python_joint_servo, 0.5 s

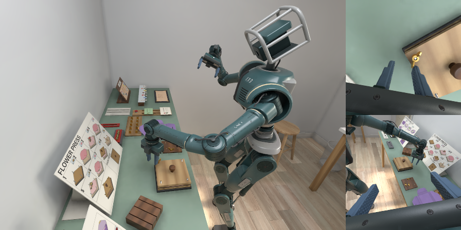R joints 44 49 -4 128 -65 85 -40, 337 -140 432, 11 87 -47, 92 9 39, 110. L joints 59 45 -64 72 -111 86 -88, 534 341 72, -1 0 -100, -94 34 1, 37. Torso joints 446. Base. Camera 300 993 754, 18 -84 -51, -97 -24 5
right.servo_j([0.764, 0.855, -0.063, 2.243, -1.135, 1.479, -0.700])
right.gripper.move(0.110)
left.servo_j([1.024, 0.787, -1.113, 1.252, -1.945, 1.509, -1.532])
left.gripper.move(0.037)
torso.move(0.446)
base.move(0.000, 0.000, 0.000)

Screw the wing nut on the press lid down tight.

right.servo_j([0.763, 0.855, -0.064, 2.244, -1.135, 1.479, -0.699])
left.servo_j([0.998, 0.720, -1.083, 1.313, -2.004, 1.551, -1.245])
left.gripper.move(0.036)
